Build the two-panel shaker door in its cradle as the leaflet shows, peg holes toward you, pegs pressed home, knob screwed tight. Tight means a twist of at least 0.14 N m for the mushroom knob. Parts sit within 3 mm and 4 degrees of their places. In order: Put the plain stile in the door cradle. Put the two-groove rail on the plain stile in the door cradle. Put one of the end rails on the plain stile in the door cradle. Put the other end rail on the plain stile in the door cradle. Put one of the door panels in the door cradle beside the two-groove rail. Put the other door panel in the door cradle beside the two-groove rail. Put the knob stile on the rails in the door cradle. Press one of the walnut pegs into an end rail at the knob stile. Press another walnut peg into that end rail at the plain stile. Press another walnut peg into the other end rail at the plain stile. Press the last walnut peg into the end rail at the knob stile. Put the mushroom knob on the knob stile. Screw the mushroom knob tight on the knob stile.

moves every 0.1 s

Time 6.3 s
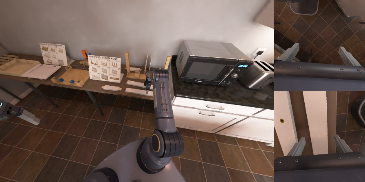C549 R533691420500600500479500402079e536587355 L397582279500600500412500453110e423536207 E471549

R500507499
R501516500
R501521500
R500521499
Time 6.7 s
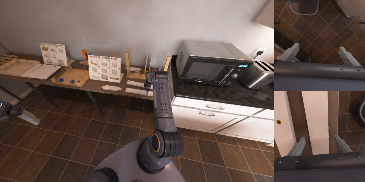C549 R533696420500600499479499402079e536591356 L397581279500600500412500453110e423536207 E471549

R500518499
R500514499
R501507499
R500502499
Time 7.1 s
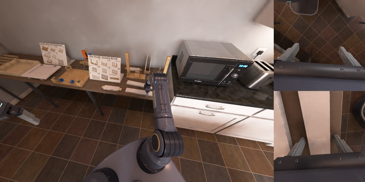C549 R533702420500600500479499402079e536596358 L397581279500600500412500453110e424536206 E471549

hold
R500499499500500500460
R500499499500500500460
R500499499500500500460
hold
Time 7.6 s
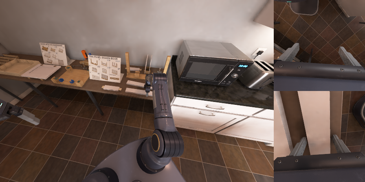C549 R533702420500600499479499402065e536596358 L397581279500600500412500453110e424536206 E471549

R500499499501500500460
R500499499501500500460
R500499499500500500490
R500499499500500500490
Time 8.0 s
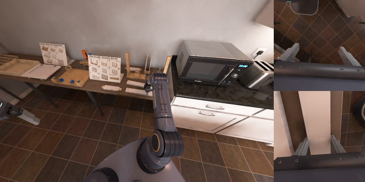C549 R533702420500600500479500402057e536596358 L397581279500600500412500453110e423536207 E471549

R500499499500500500490
hold
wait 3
R500488499 L505506509500496498460
R500476499e497483495 L510512519500490495460
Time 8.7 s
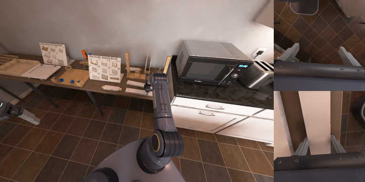C549 R533701419500600499479499402057e536595357 L398582281501600500413501451110e423535207 E471549

R500464500e497475493 L514517525499482491460
R497460497500499501500 L515517525498476488460
R488461486501495502500 L516516525497473487460
R476466475503491503500 L516515525496472487500
